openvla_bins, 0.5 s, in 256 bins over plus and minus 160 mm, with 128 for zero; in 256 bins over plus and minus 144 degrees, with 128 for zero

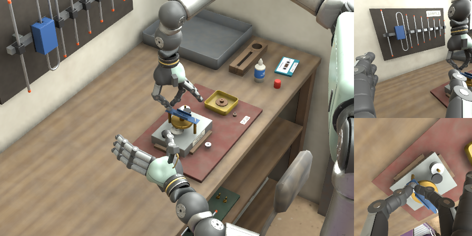R -23 -47 1780, 0 76 65, 93 -24 27, 1, tips 0 -9 143, 23 93 137, 0 10 146, -23 92 138. L -84 58 1502, -51 -66 55, 81 -17 55, 126, tips 0 76 145, 23 -74 147, 0 -74 147, -23 -74 147. Base. Camera 1249, -1 -76 -65

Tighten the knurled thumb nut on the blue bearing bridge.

128 128 128 128 169 163 0 128 130 127 128 127 129 128 124 126 128 121 132 128 128 128 128 128 128 255 128 128 128 128 128 128 128 128 128 128 128 128 128 128 128
